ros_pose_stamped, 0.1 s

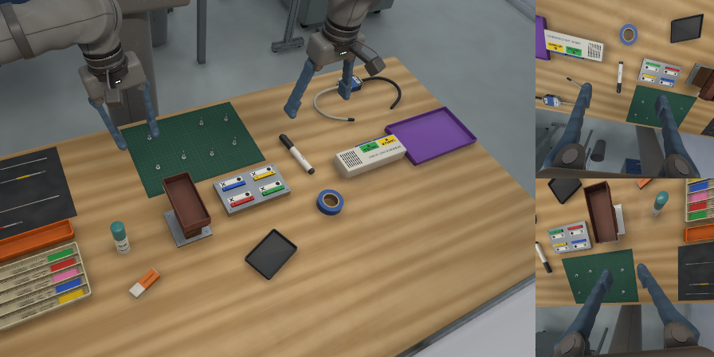R 401 -62 973, 16 14 -98, 5 -99 -13, 49. L 474 302 1027, 0 0 -100, 9 -100 0, 124. Camera 982 -145 1624, -49 35 -80, 42 90 13
right_pose: {position: {x: 0.4011, y: -0.0617, z: 0.9729}, orientation: {x: -0.994, y: -0.021, z: -0.082, w: 0.069}}
right_gripper: {position: 0.0493}
left_pose: {position: {x: 0.4739, y: 0.3016, z: 1.0270}, orientation: {x: 0.999, y: 0.047, z: 0.000, w: 0.000}}
left_gripper: {position: 0.1240}

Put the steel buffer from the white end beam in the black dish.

right_pose: {position: {x: 0.4140, y: -0.0421, z: 0.9185}, orientation: {x: -0.987, y: -0.012, z: -0.123, w: 0.104}}
right_gripper: {position: 0.0263}
left_pose: {position: {x: 0.4739, y: 0.3017, z: 1.0270}, orientation: {x: 0.999, y: 0.047, z: 0.000, w: 0.000}}
